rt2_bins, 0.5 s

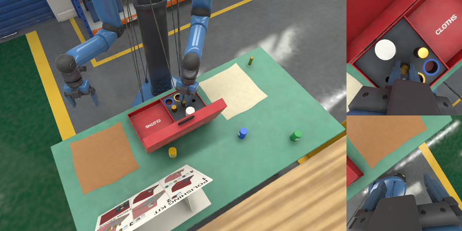R 355 -390 942, 19 -3 -98, -15 -99 0, 94. L 409 63 875, 28 -20 -94, -57 -82 0, 20. Base. Camera 998 -77 1843, -48 7 -88, 20 98 -4

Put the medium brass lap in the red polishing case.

0 128 128 128 128 128 128 0 128 128 127 128 128 128 160 128 128 128
